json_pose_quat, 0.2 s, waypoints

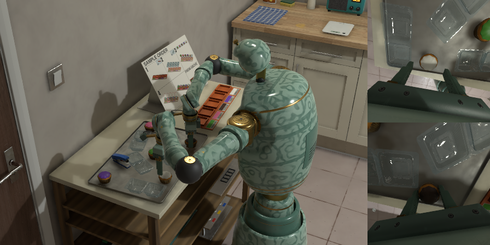R 391 77 31, 0 -1 -100, 51 -86 0, 49. L 371 347 79, 1 0 -100, 2 -100 0, 76. Base. Camera -431 1733 1275, 39 -76 -53, -89 -45 -1
{"right": {"position": [0.391, 0.077, 0.031], "rotation": [0.003, 0.964, 0.266, -0.001], "gripper": 0.049}, "left": {"position": [0.371, 0.347, 0.079], "rotation": [0.000, 1.000, 0.011, 0.003], "gripper": 0.076}, "base": [0.000, 0.000, 0.000]}

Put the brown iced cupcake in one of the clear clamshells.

{"right": {"gripper": 0.052}}
